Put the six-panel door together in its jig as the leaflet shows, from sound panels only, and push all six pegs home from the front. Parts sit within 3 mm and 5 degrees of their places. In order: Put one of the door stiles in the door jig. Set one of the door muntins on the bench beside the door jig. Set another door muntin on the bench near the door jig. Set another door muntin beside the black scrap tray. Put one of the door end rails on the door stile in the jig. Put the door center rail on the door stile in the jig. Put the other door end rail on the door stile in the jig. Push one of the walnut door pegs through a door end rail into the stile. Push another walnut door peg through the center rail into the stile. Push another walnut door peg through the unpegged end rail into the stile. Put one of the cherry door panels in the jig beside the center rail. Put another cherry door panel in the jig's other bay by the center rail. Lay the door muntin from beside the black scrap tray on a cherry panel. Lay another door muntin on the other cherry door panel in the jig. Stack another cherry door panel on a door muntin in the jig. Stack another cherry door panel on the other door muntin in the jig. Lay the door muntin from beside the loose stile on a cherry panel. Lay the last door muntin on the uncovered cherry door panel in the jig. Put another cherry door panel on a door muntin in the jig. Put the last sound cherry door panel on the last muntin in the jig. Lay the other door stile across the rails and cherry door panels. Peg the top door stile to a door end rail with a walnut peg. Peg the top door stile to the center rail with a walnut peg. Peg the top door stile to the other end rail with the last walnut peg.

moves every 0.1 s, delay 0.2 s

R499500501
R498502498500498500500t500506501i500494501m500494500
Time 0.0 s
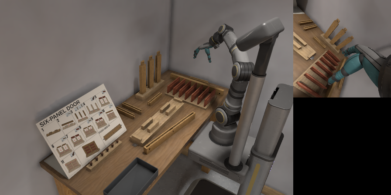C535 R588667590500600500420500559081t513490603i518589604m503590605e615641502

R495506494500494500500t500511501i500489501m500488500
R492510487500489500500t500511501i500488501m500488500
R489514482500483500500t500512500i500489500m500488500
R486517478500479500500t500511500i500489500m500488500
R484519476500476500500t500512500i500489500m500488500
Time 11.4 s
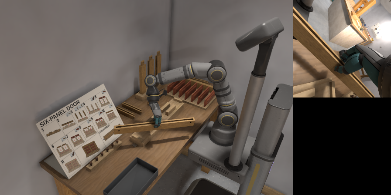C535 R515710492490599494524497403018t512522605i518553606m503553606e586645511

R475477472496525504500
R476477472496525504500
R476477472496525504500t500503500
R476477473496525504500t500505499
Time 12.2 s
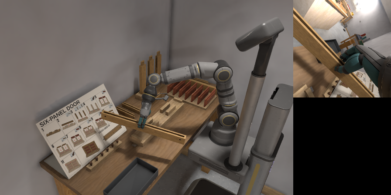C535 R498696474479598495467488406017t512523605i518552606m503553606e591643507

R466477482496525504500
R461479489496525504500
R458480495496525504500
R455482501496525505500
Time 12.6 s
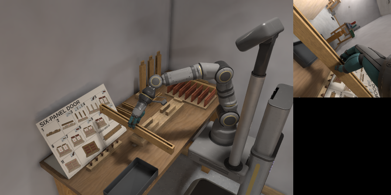C535 R490690467475597497446483417016t513525605i518554606m503554607e590643505

R453482504496525505500
R453483506496524505500
R455484507497522504500
R462487506498518503500
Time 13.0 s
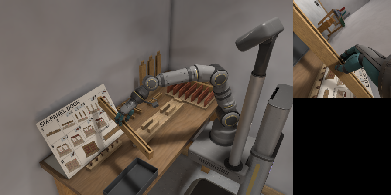C535 R475684465470596501425477438016t513526605i518555606m503554607e583646502

R470489505499514503500
R481493504
R490495503500505502500
hold
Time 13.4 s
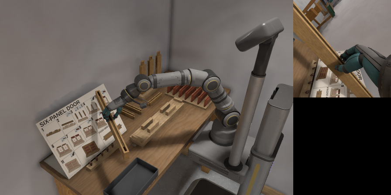C535 R462680467468595504415473455016t513526605i518555606m503554607e574651497

hold
hold
R501499501
hold
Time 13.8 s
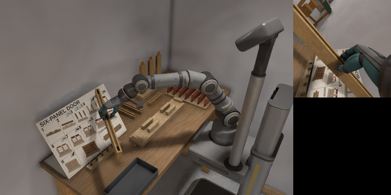C535 R460679468467594506413472459016t513526605i518555606m503554607e573652496

hold
hold
B496495500
B488486500
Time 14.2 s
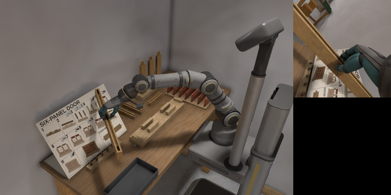C535 R460679468467594506413472459016t513526605i518555606m503554607e573652496

B479476500
B471467499
B464460499
B460455500
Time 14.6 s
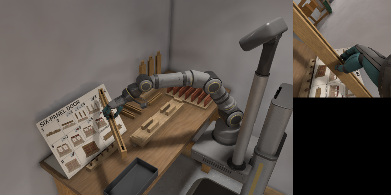C535 R466679469467594506413472459016t513526605i518555606m503554607e580652498

B459453500
B460454499
B463458499
B469464500
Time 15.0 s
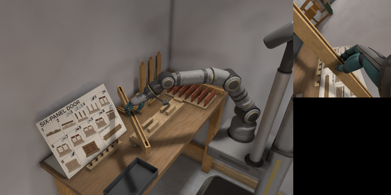C535 R491679475467594506413472459016t513526605i518555606m503554607e604652503

B476473500
B485483500
hold
hold
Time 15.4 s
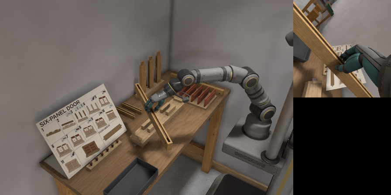C535 R511679479467594506413472459016t513526605i518555606m503554607e624652507

hold
hold
hold
hold
